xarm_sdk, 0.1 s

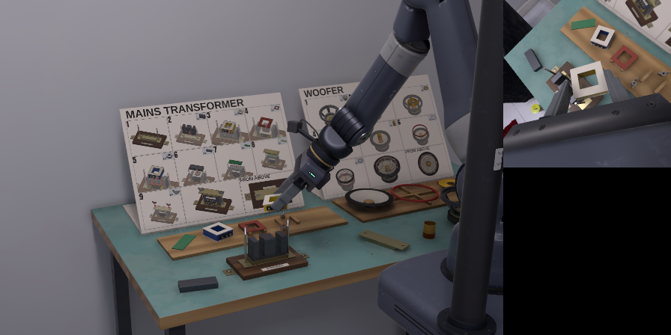R 449 222 127, 36 55 -75, 85 -52 2, 55. Base. Camera -784 857 689, 86 -40 -33, -42 -91 0
arm.set_servo_cartesian([449.3, 221.8, 126.8, 178.6, -41.1, 59.5])
arm.set_gripper_position(428)
base.move(0.0, 0.0, 0.0)

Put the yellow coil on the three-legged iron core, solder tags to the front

arm.set_servo_cartesian([426.2, 244.5, 122.7, 179.7, -45.7, 75.7])
arm.set_gripper_position(352)
base.move(0.1, 0.0, 0.0)
